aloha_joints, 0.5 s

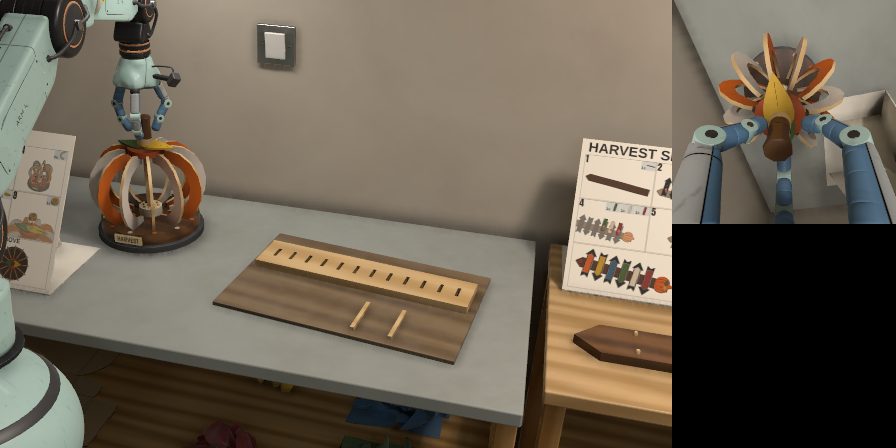R joints -6 48 50 0 77 -133, 652 71 237, 1 0 -100, -76 66 0, 45, tips 0 -30 146, 27 15 146, -26 15 146. Torso joints 307. Base. Camera -774 -700 831, 86 22 -45, 26 -97 3
[-0.108, 0.832, 0.872, -0.007, 1.336, -2.318, 0.32, 0.000, -0.030, 0.146, 0.027, 0.015, 0.146, -0.026, 0.015, 0.146, 0.307, 0.000, 0.000, 0.000]

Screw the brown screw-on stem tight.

[-0.109, 0.831, 0.873, -0.007, 1.336, -2.315, 0.14, 0.000, -0.024, 0.147, 0.013, 0.007, 0.147, -0.013, 0.007, 0.146, 0.307, 0.000, 0.000, 0.000]
